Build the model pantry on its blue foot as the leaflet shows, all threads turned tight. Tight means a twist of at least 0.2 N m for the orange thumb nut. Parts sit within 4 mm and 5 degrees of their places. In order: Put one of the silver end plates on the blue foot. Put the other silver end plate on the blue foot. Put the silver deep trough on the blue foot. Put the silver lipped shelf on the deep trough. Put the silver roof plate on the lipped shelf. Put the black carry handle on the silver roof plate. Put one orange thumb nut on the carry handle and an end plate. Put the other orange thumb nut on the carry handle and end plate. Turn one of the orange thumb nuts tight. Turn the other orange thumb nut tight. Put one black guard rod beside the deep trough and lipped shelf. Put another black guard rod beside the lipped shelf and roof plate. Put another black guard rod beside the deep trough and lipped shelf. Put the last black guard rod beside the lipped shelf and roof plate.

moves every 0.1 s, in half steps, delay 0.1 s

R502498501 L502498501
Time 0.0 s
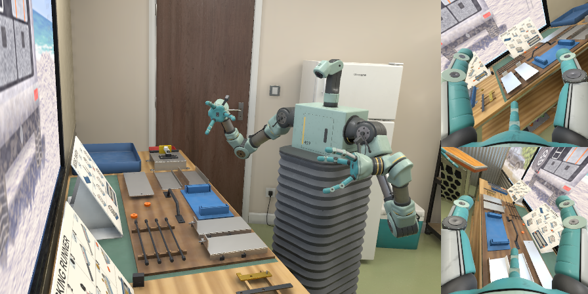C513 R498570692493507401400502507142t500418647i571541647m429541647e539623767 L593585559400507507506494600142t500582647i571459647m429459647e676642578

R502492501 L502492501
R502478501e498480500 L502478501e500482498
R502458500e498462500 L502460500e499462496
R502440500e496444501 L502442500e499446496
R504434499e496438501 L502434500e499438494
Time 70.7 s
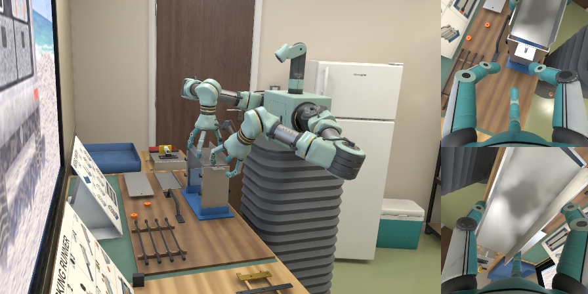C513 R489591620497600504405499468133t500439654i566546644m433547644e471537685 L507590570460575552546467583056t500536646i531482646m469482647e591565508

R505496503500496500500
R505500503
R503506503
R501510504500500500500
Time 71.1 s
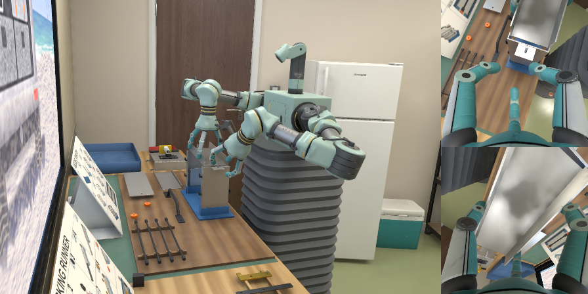C513 R490591620497600504406499467133t500439654i566547644m433547644e471537685 L507590570460575552546467583056t500536646i531482646m469482647e591565508

R501512504
R503508503500502500500
hold
R505500505500502500500
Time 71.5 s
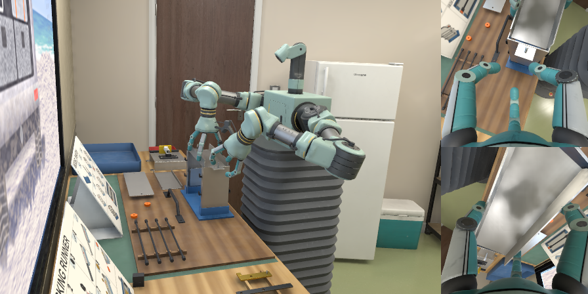C513 R489594620497600504406499467133t500439654i566547644m433547644e471538685 L507590570460575552546467583056t500536646i531482646m469482647e591565508

R505498505500502500500
R503500505
R503504503
R503506503
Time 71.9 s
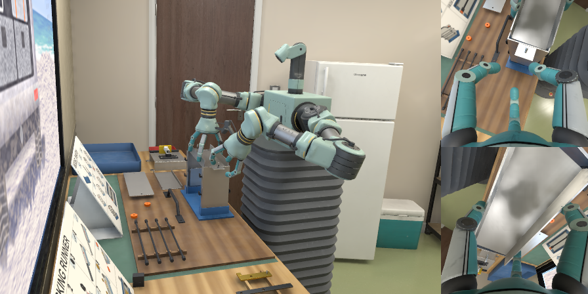C513 R490594620497600504405499468133t500439654i566547644m433547644e471538685 L507590570460575552546467583056t500536646i531482646m469482647e591565508

R502508501
hold
hold
hold
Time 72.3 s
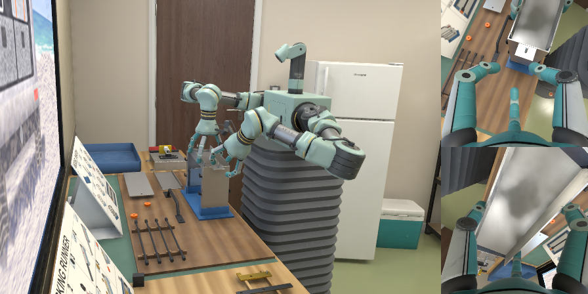C513 R490596620497600504405499468133t500440654i566547644m433547644e470540685 L507590570460575552546467583056t500536646i531482646m469482647e591565508

hold
hold
hold
R501496506
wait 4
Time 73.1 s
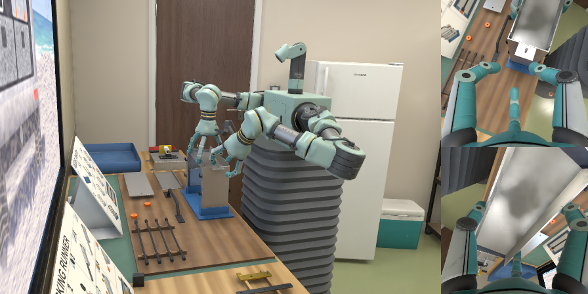C513 R490596620497600504405499469133t500440654i566547644m433547644e470540685 L507590570460575552546467583056t500536646i531482646m469482647e591565508

R498522507502500493500e496536499
R495550512505500488500
R495572512505500488500
R496576509
R499568504
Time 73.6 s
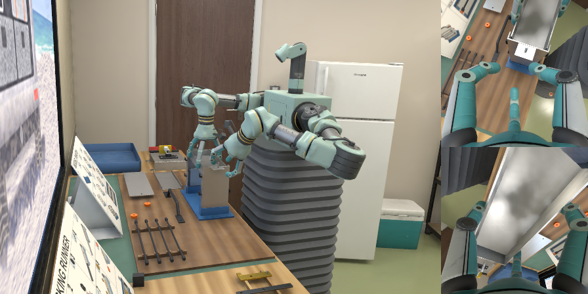C513 R489602621502600506405504469133t500440654i566547644m433547644e470546686 L507590570460575552546467583056t500536646i531482646m469482647e591565508

R502554501
R503534497500500500500
R506516492
R505504488
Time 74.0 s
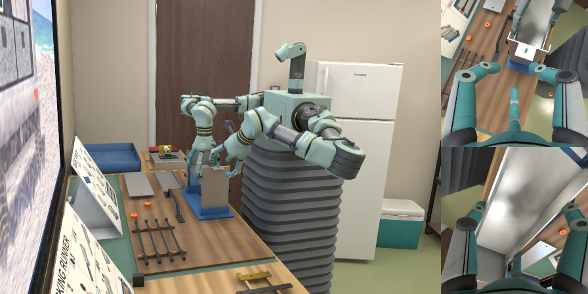C513 R489613622503600507405505469133t500440654i566547644m433547644e469554686 L507590570460575552546467583056t500536646i531482646m469482647e591565508

R507500488
R504510493e502522491
R504526499
R500550508496500499500
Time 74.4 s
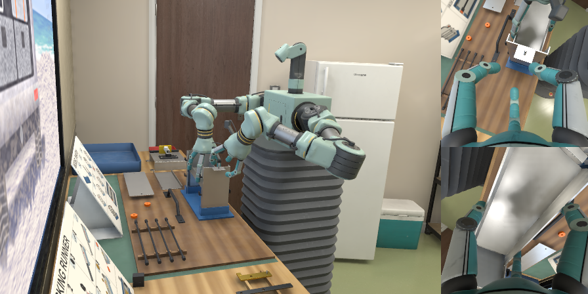C513 R490614619503600507405505469133t500439654i566547644m433547644e470555683 L507590570460575552546467583056t500536646i531482646m469482647e591565508

R499568513493500498500
R497576515491500496500
R499574513e510588526
R500556508493500498500e510564516
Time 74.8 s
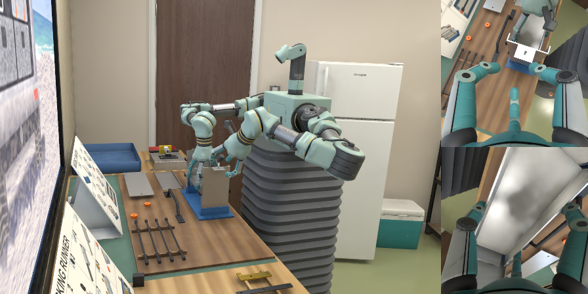C513 R489624620504600504405505469133t500440654i566547644m433547644e470565686 L507590570460575552546467583056t500536646i531482646m469482647e590565508

R501536504e509544510
R500520502498500500500
R502512501
hold
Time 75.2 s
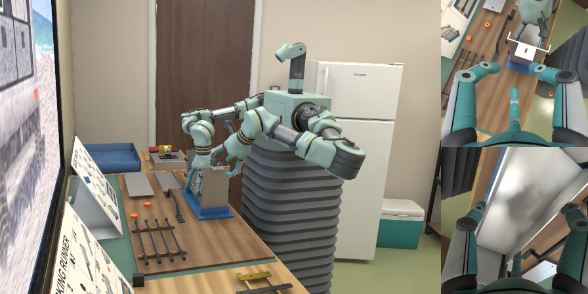C513 R489632621505600502405506469133t500440654i566547644m433547644e471574689 L507590570460575552546467583056t500536646i531482646m469482647e591565508

hold
hold
Rt500493499i512506493m488506493
Rt500490499i517509491m483509491
Rm483508491
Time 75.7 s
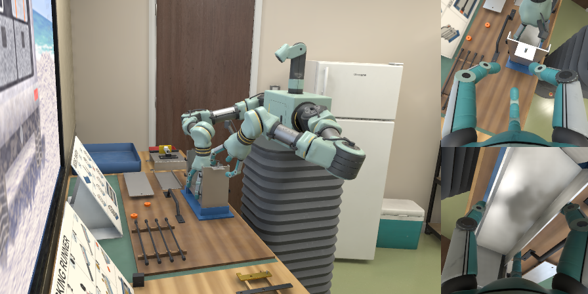C513 R489633621505600502405505468134t500439654i567547643m433547644e471574689 L507590570460575552546467583056t500536646i531482646m469482647e591565508

R503500503t500493498i511506493m488506492
Rt500492497i505499499m496499499
Rt500490495i501495502m499496502
Rt500490495i500494504m501494504
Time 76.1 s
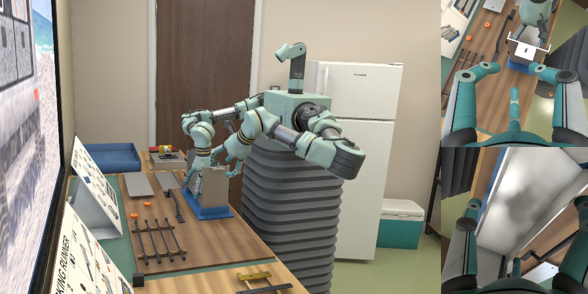C513 R489633621505600502405506468142t500428652i584555634m415555634e471575689 L507590570460575552546467583056t500536646i531482646m469482647e591565508

Rt500493496
Rt500495497i499497502m501497502
hold
Ri499497502m501498501
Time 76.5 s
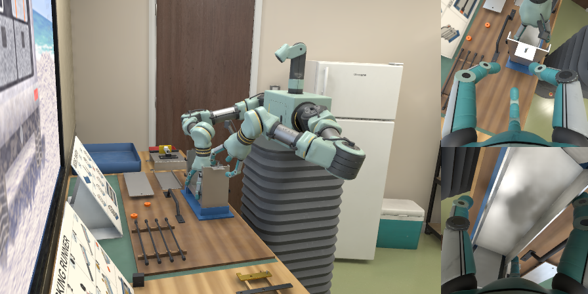C513 R489633621505600502405506468142t500418646i584550638m416550638e471575689 L507590570460575552546467583056t500536646i531482646m469482647e591565508

Ri499496503m501497503
Ri498496503m502496503
Ri498496503m502496503
R502480501t500503501i482490509m517491508
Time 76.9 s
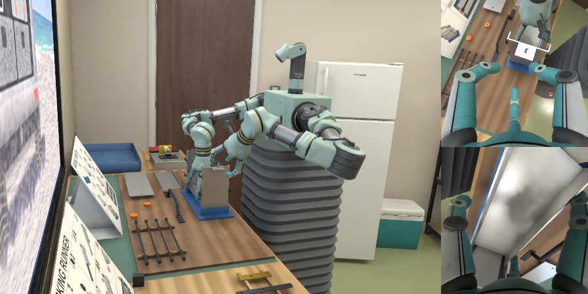C513 R489633621505600502405505468142t500416646i584548639m416548639e471575689 L507590570460575552546467583056t500536646i531482646m469482647e591565508

R503448503t500511503i474486511m525486510
R503408503t500515504i469483511m530484511e488430493
R505374503t500513503i476485507m523485507e486400493
R509354504t500490497i509501497m491501498e488382495
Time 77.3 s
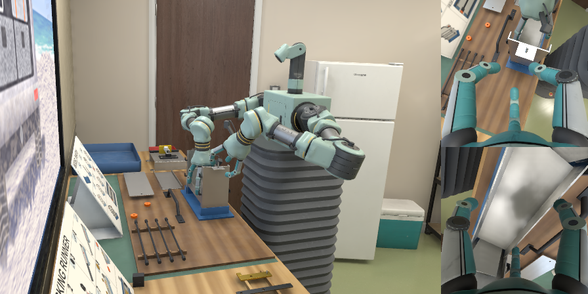C513 R488625621505600502405505469128t500428649i561539649m439538649e470570688 L507591570460575552546467583056t500536646i531482646m469482647e591565508

R505344503e495370495
R501342504i518510494m483510494e501370498
R498344507e508374500
R485356524e509388522
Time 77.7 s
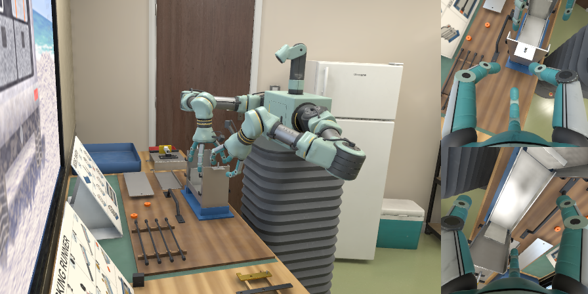C513 R489601621505600502405505468142t500416645i572542646m428542646e469550688 L507590570460575552546467583056t500536646i531482646m469482647e591565508

R468380555500500500500e507414554
R449414586e502446588
R432450613499500502500e499480609
R423480625e500504621
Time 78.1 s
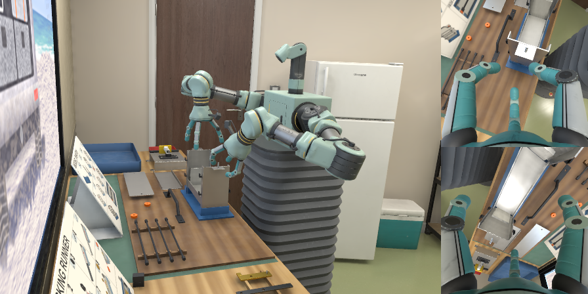C513 R484583629505600501405505468142t500415645i573542645m427543645e470534695 L507590570460575552546467583056t500536646i531482646m469482647e591565508

R418496631e503524625
R416502631500500502500
R418504631
R419504633
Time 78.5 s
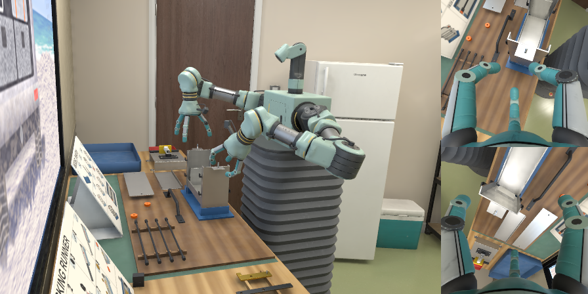C513 R470582649504600501405504468142t500415645i573542645m427543645e471536716 L507590570460575552546467583056t500536646i531482646m469482647e591565508

R419504633501500504500e525532605
R419508633e527536596
R418518629e526544584
R423542615500500502500e523556569
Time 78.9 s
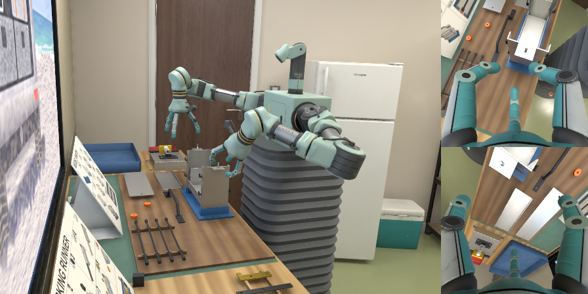C513 R457583670503600501405503468142t500415645i573542645m427543645e474540733 L507590570460575552546467583056t500536646i531482646m469482647e591565508

R429574591e516576550
R442606565501500504500
R453628542
R459640528
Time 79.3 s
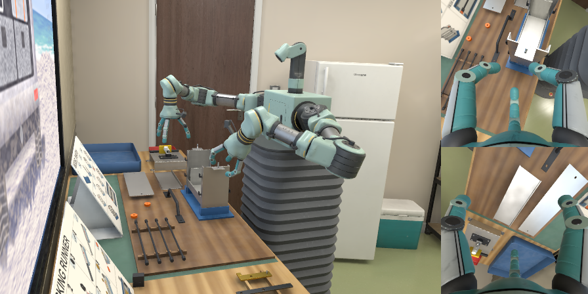C513 R445595684502600500405502468142t500415645i573542645m427543645e478551743 L507590570460575552546467583056t500536646i531482646m469482647e591565508

R463644519
R469636516499500502500e510602491
R472618513e509590487
R482588510
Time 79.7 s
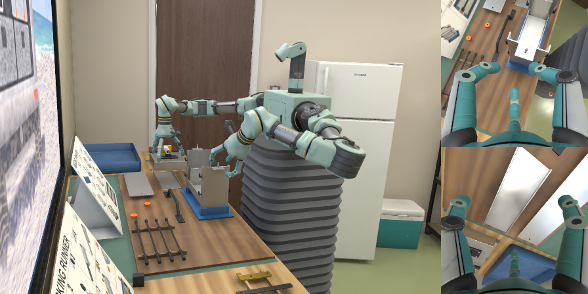C513 R439618687501600501405501468142t500415645i573542645m427543645e479566744 L507590570460575552546467583056t500536646i531482646m469482647e591564508

R489550507
hold
hold
hold
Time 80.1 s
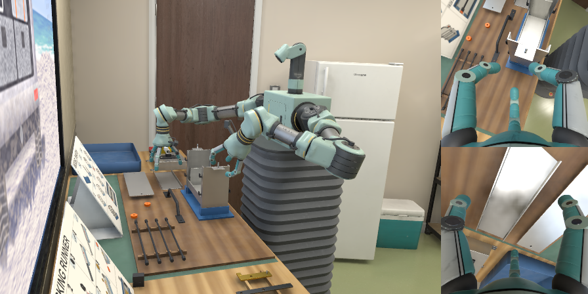C513 R437627688501600500405501468142t500415645i573542645m427543645e481575743 L507590570460575552546467583056t500536646i531482646m469482647e591565508

hold
hold
hold
R501496498
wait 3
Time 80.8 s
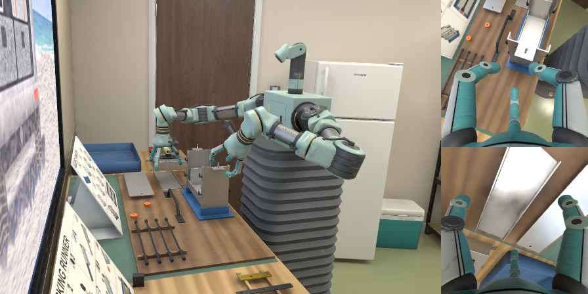C513 R437627688501600500405500468142t500415645i573542645m427543645e480575743 L507590570460575552546467583056t500536646i531482646m469482647e591565508

R502498501
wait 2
R503524503500502502500
R503550503
R505572505
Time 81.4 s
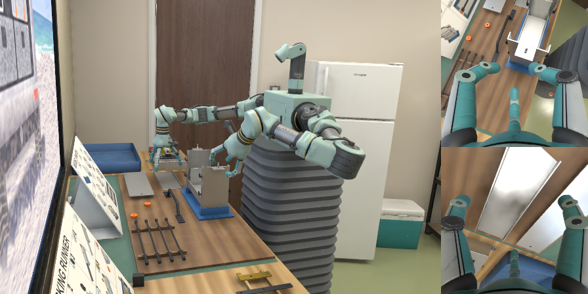C513 R437628688500600500405500468142t500415645i573542645m427543645e481575743 L507590570460575552546467583056t500536646i531482646m469482647e591565508

R503578503
R503572503
R502560501
R502538501
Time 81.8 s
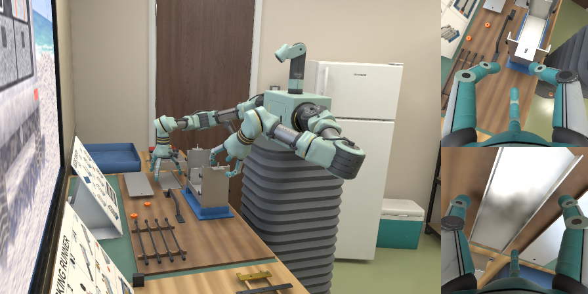C513 R437641688500600500405500469142t500415645i573542645m427543645e482582742 L507590570460575552546467583056t500536646i531482646m469482647e591565508

hold
hold
R502500501
hold
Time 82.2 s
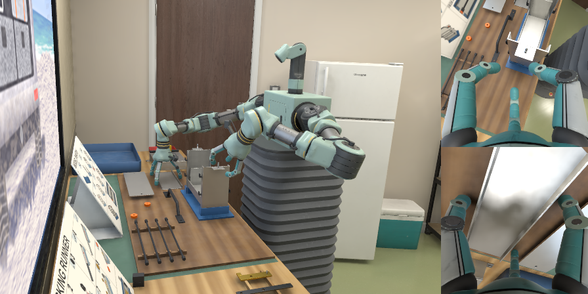C513 R437644688500600500405500469142t500415645i573542645m427543645e483585742 L507590570460575552546467583056t500536646i531482646m469482647e591565508

hold
Rt500504501i495497501m506496501
Rt500521507
Rt500525508i495497501m506496501
Rt500523506i495497501m507496501
Rt500521504i494497501m507496501
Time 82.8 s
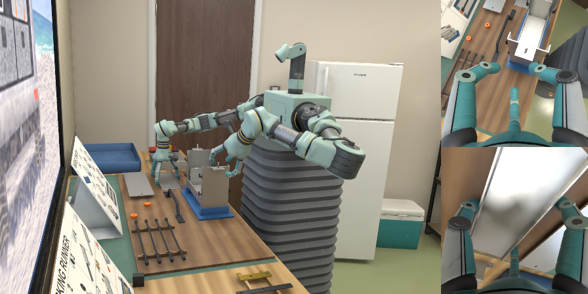C513 R438644688500600500405500469135t500430651i568540646m433539646e483585742 L507590570460575552546467583056t500536646i531482646m469482647e591565508

Rt500523504i495496501m507494502
Rt500527503m504494501
R500500500499502502500t500527503i499495500m503494501
Rt500527503m502493501
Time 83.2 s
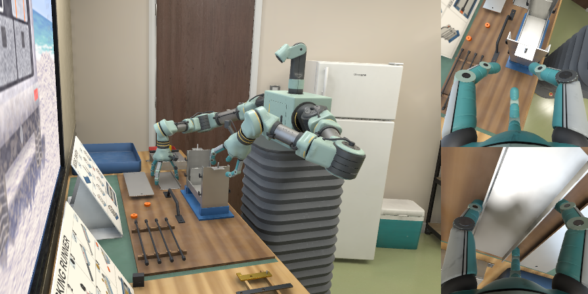C513 R438644688501600501405501469131t500434653i565542646m436541646e483585742 L507590570460575552546467583056t500536646i531482646m469482647e591565508

Rt500526502i500493500
Rt500524502i500493501m502492501
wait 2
R500474500
R500442500
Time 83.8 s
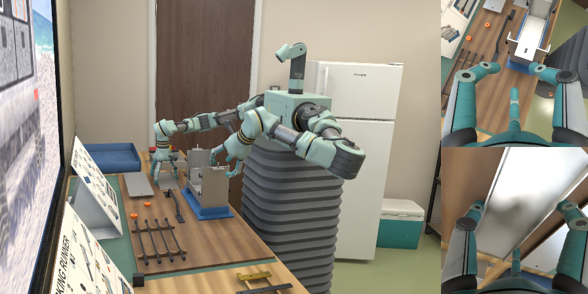C513 R438644688501600501405501470131t500436653i566544645m435543645e483584742 L507590570460575552546467583056t500536646i531482646m469482647e591565508

R500402500
R502378501
R504378501e482436502
R504396501
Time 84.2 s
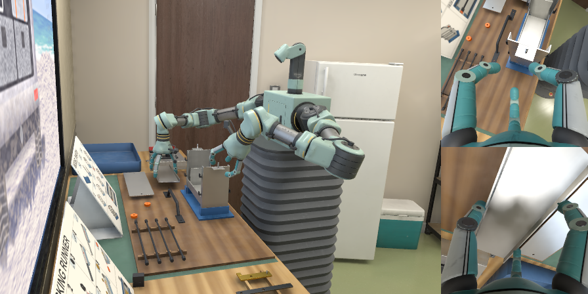C513 R437633688500600500405500470131t500438654i566545644m436545644e482578743 L507590570460575552546467583056t500536646i531482646m469482647e591565508

R502430501
hold
R502484501
hold
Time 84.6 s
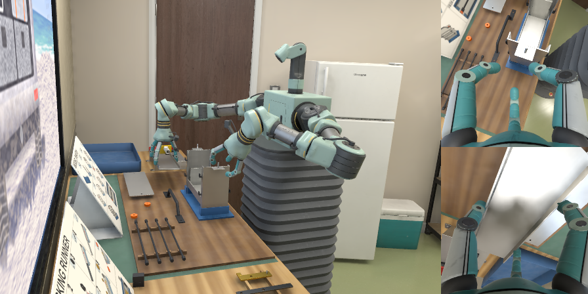C513 R438620688499600500405499470131t500438654i566545644m436545644e480571744 L507590570460575552546467583056t500536646i531482646m469482647e591565508

R502494501
hold
R506480501
R513450501
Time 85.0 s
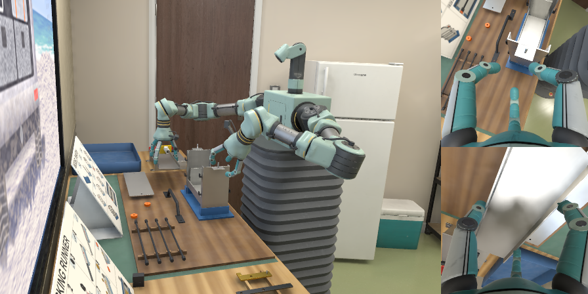C513 R437619688500600500405500470131t500438654i566545644m436545644e480570744 L507590570460575552546467583056t500536646i531482646m469482647e591565508

R521414501
R530382503502498501500
R535362502
R539352501
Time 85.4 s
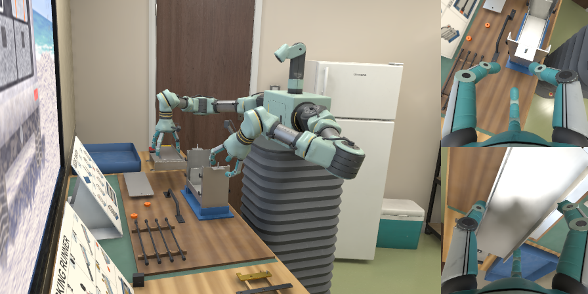C513 R440607689499600500405499469131t500438654i566545644m436545644e480563746 L507590570460575552546467583056t500536646i531482646m469482647e591565508

R546358485502500501500e496402493
R559374461
R570406430
R578442403
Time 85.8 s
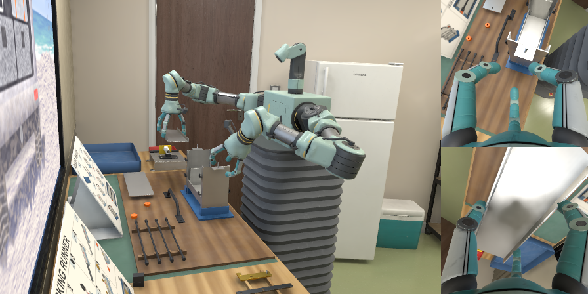C513 R448585685498600501405498469131t500438654i566545644m436545644e479547746 L507590570460575552546467583056t500536646i531482646m469482647e591565508

R581472384502500500500e467460415
R583488375
R585496373
R585498373500500500500
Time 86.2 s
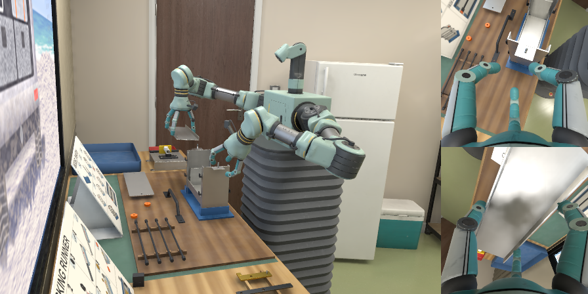C513 R460581667498600502405499469131t500438654i566545644m436545644e475539735 L507590570460575552546467583056t500536646i531482646m469482647e591565508

R585500375e475478378
R585500375500498502500e480482373
R585500375e486484365
R585500373e495482359
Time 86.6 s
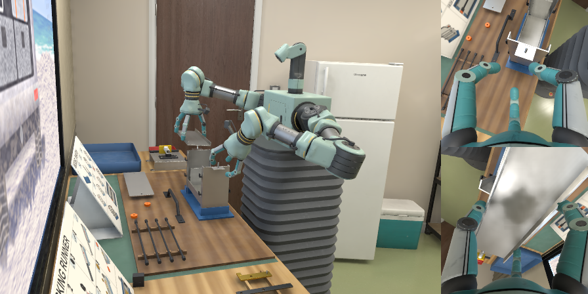C513 R473581647497600503405498469131t500438654i566545644m436545644e471534717 L507590570460575552546467583056t500536646i531482646m469482647e591565508

R582502378500500500500e503484359
R579506382e509490366
R564516407
R543532440
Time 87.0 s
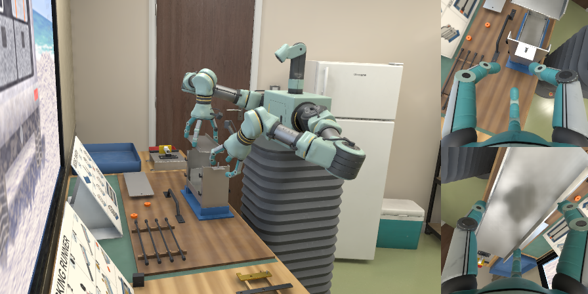C513 R486582627497600504405498469131t500438654i566545644m436545644e471531695 L507590570460575552546467583056t500536646i531482646m469482647e591565508

R523536474
R509528494
hold
hold
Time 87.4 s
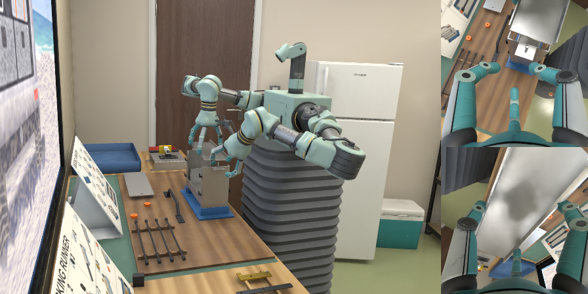C513 R489588621497600504405498469131t500438654i566545644m436545644e471534686 L507590570460575552546467583056t500536646i531482646m469482647e591565508

hold
hold
R499502504
R495508505
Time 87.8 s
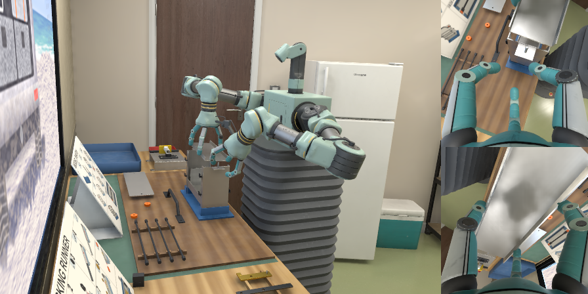C513 R490588621497600504405498468131t500438654i566545644m436545644e471534686 L507590570460575552546467583056t500536646i531482646m469482647e591565508

R493512506500500502500
R495514505
R497512505
R501510504
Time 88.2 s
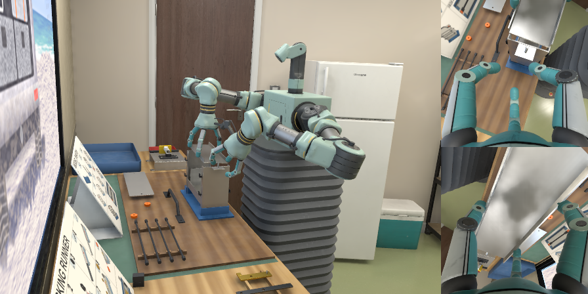C513 R488590621496600504405498468131t500438654i566545644m436545644e471536686 L507590570460575552546467583056t500536646i531482646m469482647e591565508

R500508502
R502508501500498500500
hold
R506502499
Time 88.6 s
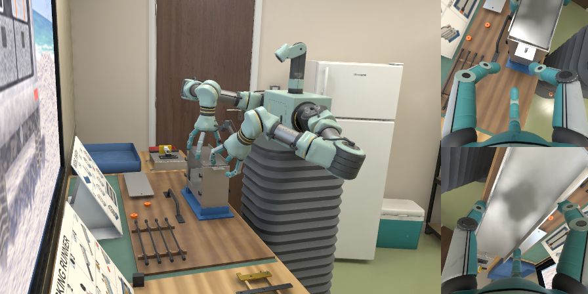C513 R488592621496600504405497468131t500438654i566545644m436545644e471537686 L507590570460575552546467583056t500536646i531482646m469482647e591565508

R507498496500498500500e500514490
R507498496e500510492
R506502499500498500500e500512492
R502506501e499514496
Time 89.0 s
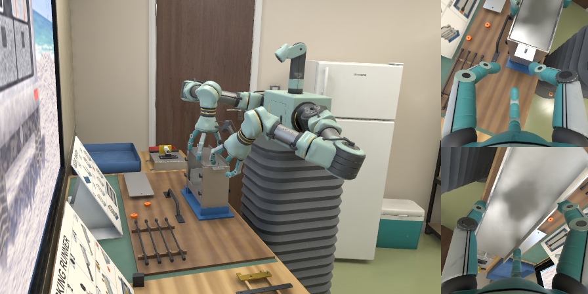C513 R489593620496600504406498467131t500438654i566545644m436545644e471539685 L507590570460575552546467583056t500536646i531482646m469482647e591565508

R500510502
R500510502
R503506503500502500500
hold
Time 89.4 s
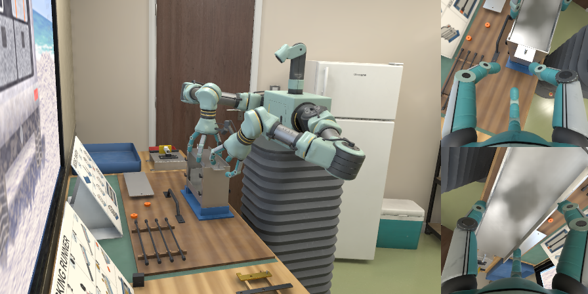C513 R489595620496600504406498467131t500438654i566545644m436545644e470541685 L507590570460575552546467583056t500536646i531482646m469482647e591565508

R505500505
R503498505500502500500
R503502505
R503504503
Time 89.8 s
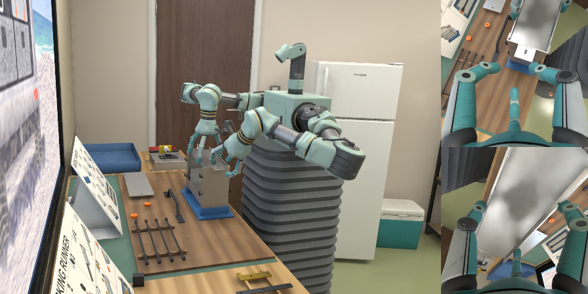C513 R489596620496600504405498468131t500438654i566545644m436545644e470541685 L507590570460575552546467583056t500536646i531482646m469482647e591565508

R503508503
R502508501
hold
hold
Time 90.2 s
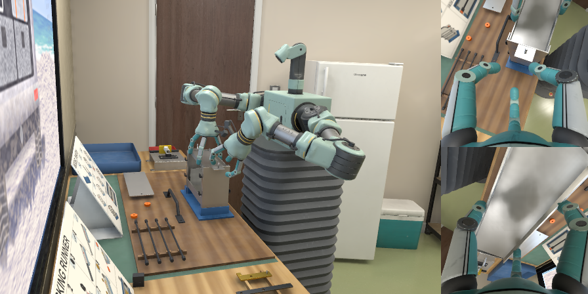C513 R489597620496600504405498468131t500438654i566545644m436545644e470542685 L507590570460575552546467583056t500536646i531482646m469482647e591565508

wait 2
R501496504
hold
R501496506
R501496506
R501496506
hold
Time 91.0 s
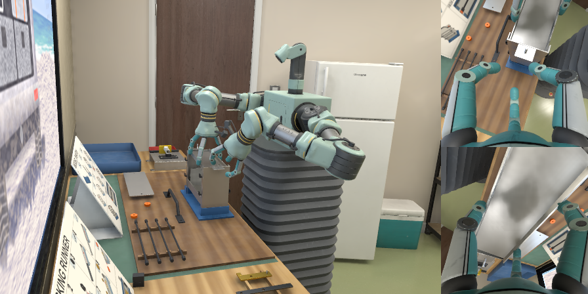C513 R489598621496600504405498468131t500438654i566545644m436545644e470542685 L507590570460575552546467583056t500536646i531482646m469482647e591565508

hold
hold
R501508504499500496500
R499518504498500492500
R497528505497500488500
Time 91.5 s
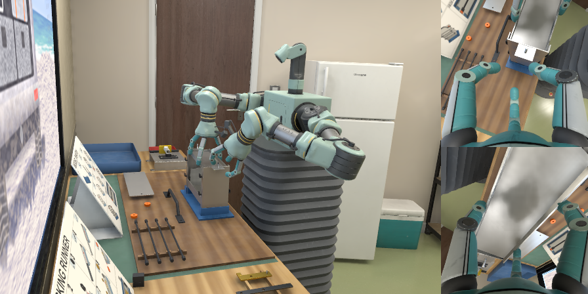C513 R489598621497600504405499468131t500438654i566545644m436545644e470543685 L507590570460575552546467583056t500536646i531482646m469482647e591565508

R497532505497500488500
R499538504
R499542504499500494500e497552505
R501546504e499554504
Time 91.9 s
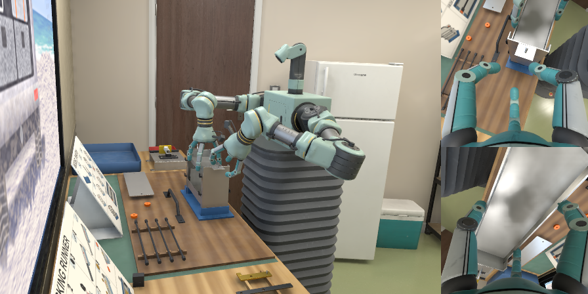C513 R489604621503600503405504468131t500438654i566545644m436545644e469549687 L507590570460575552546467583056t500536646i531482646m469482647e591565508

R501546504498500499500
R501536504
R501528504
R500520502
